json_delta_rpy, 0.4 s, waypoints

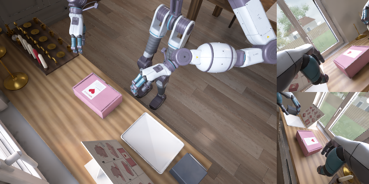R 556 -177 952, 9 6 -99, 79 61 11, 49, tips 22 24 154, 30 93 154, 6 93 154. L 530 240 938, 49 -12 -86, -85 18 -50, 50, tips 21 -23 153, 30 -93 155, 6 -93 154. Camera 956 562 1720, -44 -34 -83, -68 73 6

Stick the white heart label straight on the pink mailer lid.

{"right": {"position": {"x": 0.4, "y": -1.2, "z": 0.7}, "thumb": {"thumb_x": 0.1, "thumb_y": -0.2, "thumb_z": 0.0}, "index": {"index_x": 0.0, "index_y": 0.1, "index_z": 0.0}, "middle": {"middle_x": 0.1, "middle_y": -0.5, "middle_z": 0.4}}, "left": {"position": {"x": -2.5, "y": -1.5, "z": -0.3}, "rotation": {"roll": 0.0, "pitch": 0.0, "yaw": 0.1}, "thumb": {"thumb_x": 0.1, "thumb_y": 0.0, "thumb_z": 0.0}, "middle": {"middle_x": 0.1, "middle_y": 0.9, "middle_z": -0.1}}}
